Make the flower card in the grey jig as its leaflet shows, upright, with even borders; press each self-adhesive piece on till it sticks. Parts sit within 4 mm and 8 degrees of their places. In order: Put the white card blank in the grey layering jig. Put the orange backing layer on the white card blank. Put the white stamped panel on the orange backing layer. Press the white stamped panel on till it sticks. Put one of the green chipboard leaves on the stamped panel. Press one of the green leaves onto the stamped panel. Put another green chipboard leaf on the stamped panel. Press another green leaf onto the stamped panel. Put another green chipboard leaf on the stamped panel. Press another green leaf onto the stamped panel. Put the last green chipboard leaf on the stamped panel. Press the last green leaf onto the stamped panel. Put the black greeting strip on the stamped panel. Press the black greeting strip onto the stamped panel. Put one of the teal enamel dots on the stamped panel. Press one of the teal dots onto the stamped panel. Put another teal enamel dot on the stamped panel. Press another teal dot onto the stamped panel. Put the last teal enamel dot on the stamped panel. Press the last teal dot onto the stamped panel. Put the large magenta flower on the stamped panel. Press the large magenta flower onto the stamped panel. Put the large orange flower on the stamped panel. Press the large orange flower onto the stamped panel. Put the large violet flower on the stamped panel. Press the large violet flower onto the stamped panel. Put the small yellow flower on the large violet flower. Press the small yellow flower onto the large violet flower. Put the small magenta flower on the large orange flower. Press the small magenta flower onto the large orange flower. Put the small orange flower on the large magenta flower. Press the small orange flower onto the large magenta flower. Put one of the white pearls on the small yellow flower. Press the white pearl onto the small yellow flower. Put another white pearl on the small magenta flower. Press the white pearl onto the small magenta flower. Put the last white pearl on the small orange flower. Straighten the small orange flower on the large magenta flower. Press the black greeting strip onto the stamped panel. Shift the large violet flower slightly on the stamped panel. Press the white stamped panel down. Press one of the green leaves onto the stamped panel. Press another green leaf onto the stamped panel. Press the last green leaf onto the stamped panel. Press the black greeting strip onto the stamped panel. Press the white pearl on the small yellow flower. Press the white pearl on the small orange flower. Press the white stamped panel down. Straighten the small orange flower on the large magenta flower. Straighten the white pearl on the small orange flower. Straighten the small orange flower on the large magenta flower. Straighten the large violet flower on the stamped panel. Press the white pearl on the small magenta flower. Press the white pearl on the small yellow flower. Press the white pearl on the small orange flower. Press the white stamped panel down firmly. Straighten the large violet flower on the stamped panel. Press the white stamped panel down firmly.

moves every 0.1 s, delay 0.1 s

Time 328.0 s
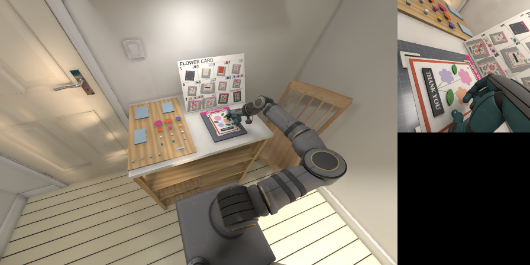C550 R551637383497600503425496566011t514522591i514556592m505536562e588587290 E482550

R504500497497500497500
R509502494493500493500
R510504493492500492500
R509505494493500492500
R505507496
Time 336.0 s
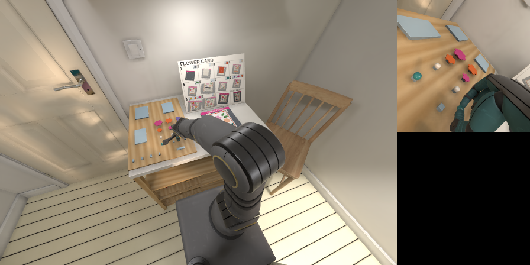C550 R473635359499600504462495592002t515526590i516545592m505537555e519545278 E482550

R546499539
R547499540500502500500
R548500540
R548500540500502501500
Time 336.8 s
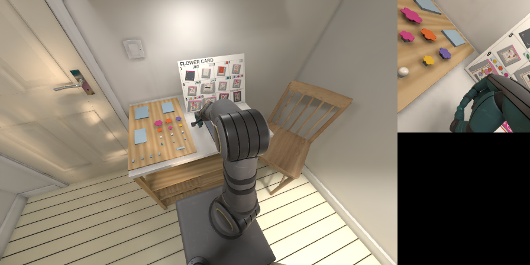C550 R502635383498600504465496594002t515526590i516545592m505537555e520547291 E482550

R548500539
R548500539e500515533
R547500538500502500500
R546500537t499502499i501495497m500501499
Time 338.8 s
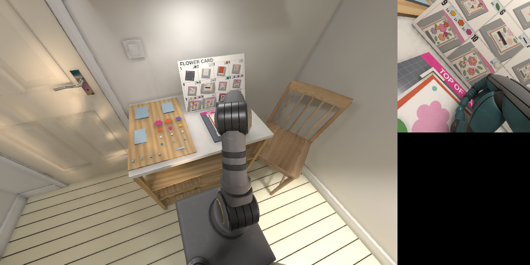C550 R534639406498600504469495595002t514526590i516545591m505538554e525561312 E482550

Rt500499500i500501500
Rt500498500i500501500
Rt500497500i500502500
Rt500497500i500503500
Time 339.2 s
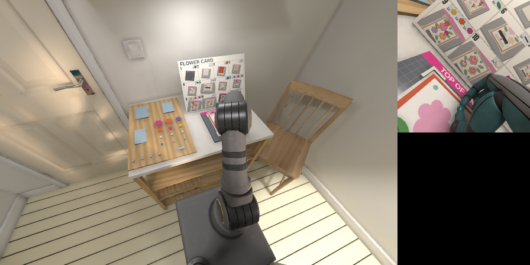C550 R532640408498600504469495595004t514525590i516546592m505538554e523560315 E482550

Rt500494501i500508500m500500501
Rt500493501i499511499m500499504
Ri498509500m500500505
Rt500495501i499504500m500500505
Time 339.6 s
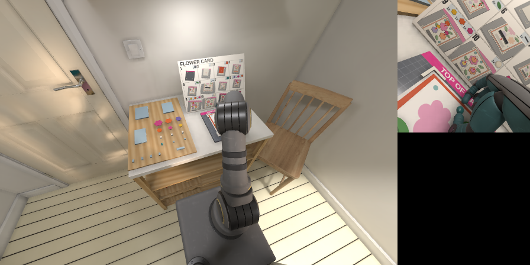C550 R532640408498600504468495595013t514520590i515555591m505537556e523560315 E482550

R500499500m500500505
R501494500i500499500
R501489500
R501489500t501501500
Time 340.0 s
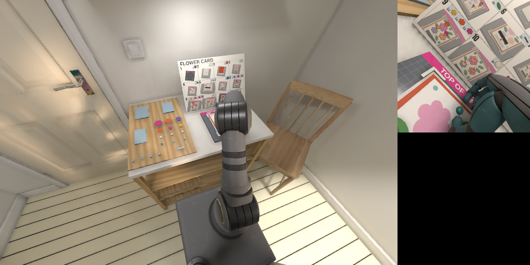C550 R534640406498600504469495595017t514517591i515557591m505537562e525561312 E482550

Rt501504500
Rt501506499
Rt500505500
R500499500
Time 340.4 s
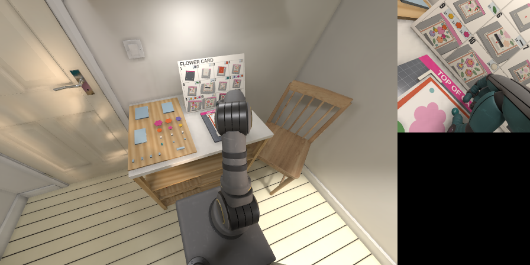C550 R534637406498600504469495595013t515521590i515556591m505537562e525560312 E482550

hold
hold
hold
R502501493493500497500
R504503487487500495500
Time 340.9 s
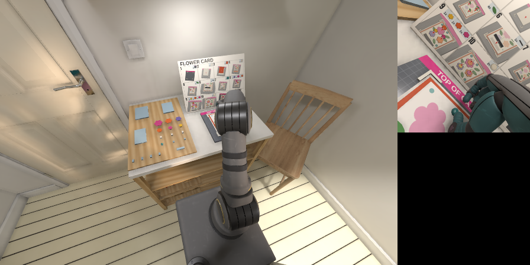C550 R534637406498600504469495595011t514523591i515556591m505537562e525560311 E482550

R504506487487500495500
R503508492
R502507497496500499500
hold
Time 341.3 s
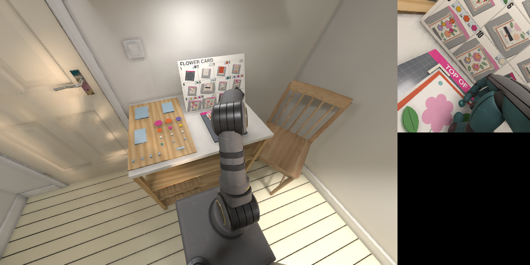C550 R533638404503600493468508595011t514523591i515556591m505537562e521560315 E482550

hold
R501503499i500500502
Ri499500502
hold
hold
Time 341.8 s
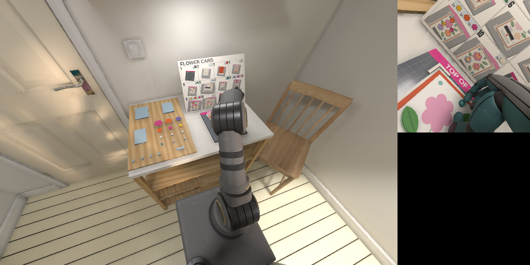C550 R534638405503600492468508595011t514523591i515556591m505537562e521560315 E482550

Ri499501503
R500501498
R496490495
R488478490
R472475481500499500500
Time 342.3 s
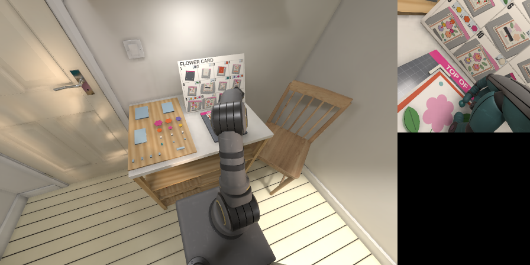C550 R535638401503600492469509595011t514523591i514557593m505537562e522561312 E482550

R456479471501499500500i500499499
R446488464501499501500i500499498
R441494460502498501500
R439498458i500500499
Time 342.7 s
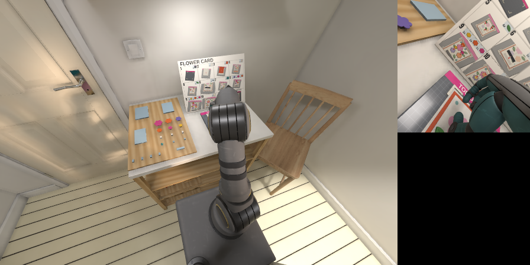C550 R520631395503600493468507594011t514523591i514556592m505537562e518553305 E482550

R438499458502498501500
R438500458501498501500
R438500458501498501500
R438500458501498501500
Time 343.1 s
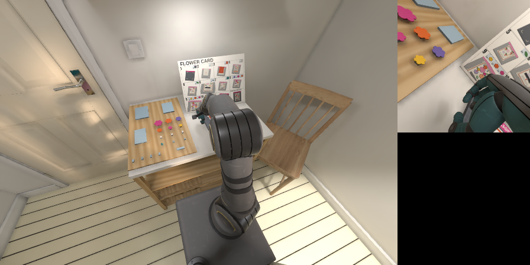C550 R503630384502600495466505594011t514523591i514556592m505537562e517548292 E482550

R438500458502498501500
R438500458502498501500
R438500458502498502500
R438499458502498502500e496499484
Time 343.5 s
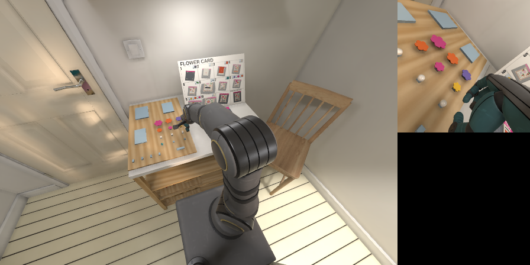C550 R481631369502600498464503593011t514523591i514556592m505537562e519546284 E482550

R439500458
R439505458501498501500
R443510461501498501500
R458510472
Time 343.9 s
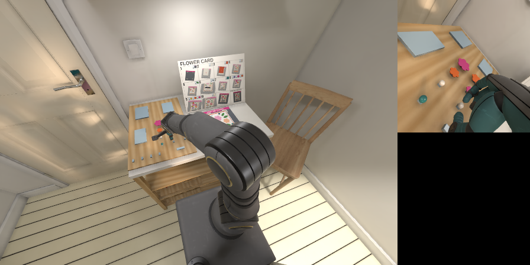C550 R464631357501600499462501593011t514523591i514556592m505537562e516545279 E482550

R476506484
hold
hold
hold
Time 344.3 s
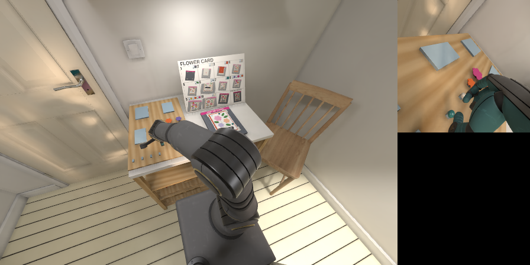C550 R453633350500600500461500592011t514523591i514556592m505537562e511546277 E482550

hold
R502508500502500501500
R503516501504500502500
R503519501
R502516501503500501500
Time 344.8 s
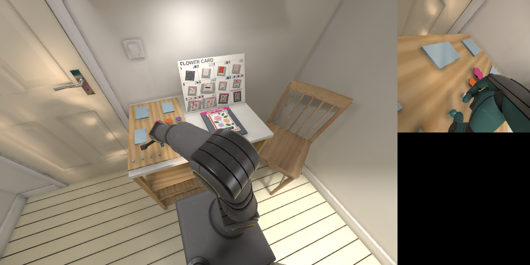C550 R453635350499600502461498592011t514523591i514556592m505537562e510547276 E482550

hold
hold
hold
Rt500502500i500497500
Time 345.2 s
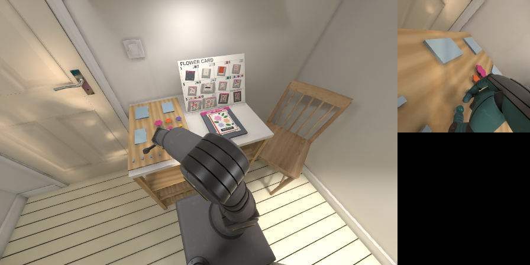C550 R454639350498600504461496592011t514523591i514556592m505537562e506548275 E482550

Rt501505500i501495500
hold
R500500500t500503500i500495500
Rt500497500i501495500
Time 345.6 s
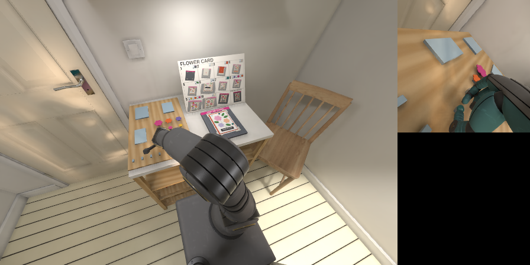C550 R454639350498600504461495592007t515525591i515553592m505537562e506548275 E482550

Ri501495500
Ri501495500
R501500501i500495500
Rt500501499i500499499
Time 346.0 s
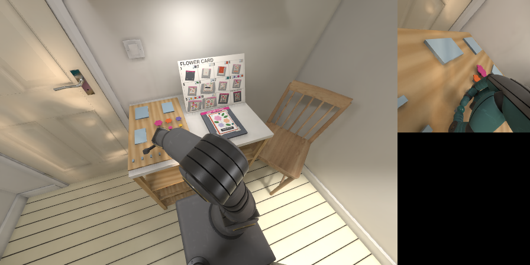C550 R453639350498600504461495592006t515523591i516547592m505537562e506548275 E482550

Rt500504498i500498498m500500499
Rt500505498i500497497m500500497
hold
Rm500500497
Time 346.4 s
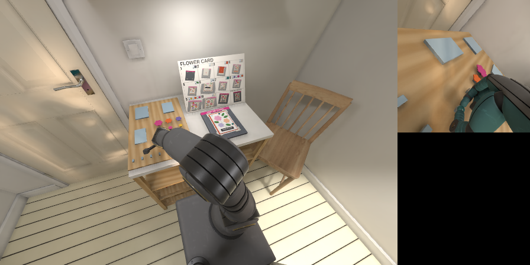C550 R454639350498600504461495592003t515526590i516546591m505537560e506548275 E482550

Rt500503499i500496499m500500497
hold
Rm500500497
Ri501496498
